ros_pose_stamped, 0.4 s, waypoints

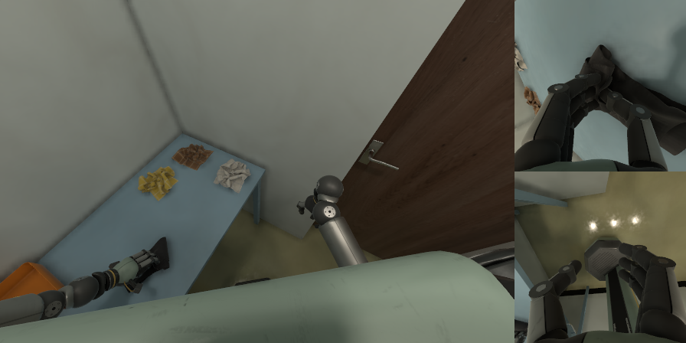R 381 -269 936, 2 0 -100, -65 -76 -1, 57, tips 0 -38 145, 23 36 147, 0 36 147, -23 36 147. L 331 388 836, 43 -40 -81, -58 57 -58, 3, tips 0 8 144, 23 -8 146, 0 -13 147, -23 -7 146. Base. Head -9 54. Camera 124 -9 1658, 58 -9 -81, -15 -99 0
right_pose: {position: {x: 0.3815, y: -0.2694, z: 0.9358}, orientation: {x: -0.939, y: 0.344, z: -0.008, w: 0.002}}
right_gripper: {position: 0.0566}
right_thumb: {thumb_x: 0.0000, thumb_y: -0.0382, thumb_z: 0.1449}
right_index: {index_x: 0.0230, index_y: 0.0355, index_z: 0.1467}
right_middle: {middle_x: 0.0000, middle_y: 0.0361, middle_z: 0.1466}
right_ring: {ring_x: -0.0230, ring_y: 0.0360, ring_z: 0.1467}
left_pose: {position: {x: 0.3314, y: 0.3878, z: 0.8357}, orientation: {x: -0.371, y: 0.877, z: -0.279, w: 0.125}}
left_gripper: {position: 0.0029}
left_thumb: {thumb_x: 0.0000, thumb_y: 0.0076, thumb_z: 0.1436}
left_index: {index_x: 0.0230, index_y: -0.0081, index_z: 0.1457}
left_middle: {middle_x: 0.0000, middle_y: -0.0130, middle_z: 0.1474}
left_ring: {ring_x: -0.0230, ring_y: -0.0070, ring_z: 0.1456}
base: {forward: 0.0000, left: 0.0000, turn_left: 0.000}
head: {pan: -0.152, tilt: 0.948}

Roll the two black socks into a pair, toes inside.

right_pose: {position: {x: 0.3813, y: -0.2694, z: 0.9359}, orientation: {x: -0.939, y: 0.344, z: -0.008, w: 0.003}}
right_gripper: {position: 0.0571}
right_thumb: {thumb_x: 0.0000, thumb_y: -0.0379, thumb_z: 0.1449}
right_index: {index_x: 0.0230, index_y: 0.0363, index_z: 0.1468}
right_middle: {middle_x: 0.0000, middle_y: 0.0364, middle_z: 0.1467}
right_ring: {ring_x: -0.0230, ring_y: 0.0364, ring_z: 0.1468}
left_pose: {position: {x: 0.3268, y: 0.3914, z: 0.8367}, orientation: {x: -0.384, y: 0.907, z: -0.159, w: 0.072}}
left_gripper: {position: 0.0140}
left_thumb: {thumb_x: 0.0000, thumb_y: 0.0171, thumb_z: 0.1453}
left_index: {index_x: 0.0230, index_y: -0.0157, index_z: 0.1471}
left_middle: {middle_x: 0.0000, middle_y: -0.0139, middle_z: 0.1468}
left_ring: {ring_x: -0.0230, ring_y: -0.0140, ring_z: 0.1470}
